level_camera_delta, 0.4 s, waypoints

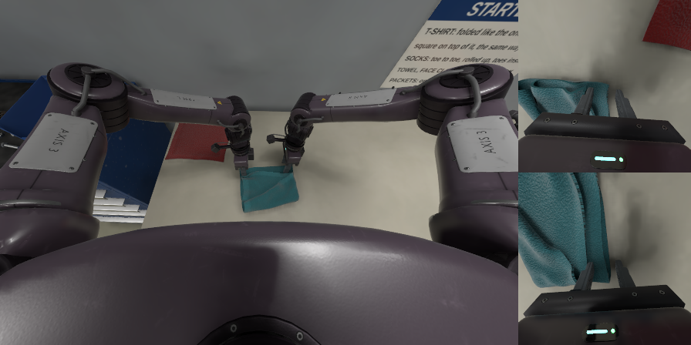R 111 637 353, -10 99 -13, -4 12 99, 40. L -62 637 336, 3 99 -12, -2 12 99, 40. Base. Head 0 63. Camera 657, 0 89 45, 100 0 0

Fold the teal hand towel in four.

R500500501 L500502500 B500500500 E500500
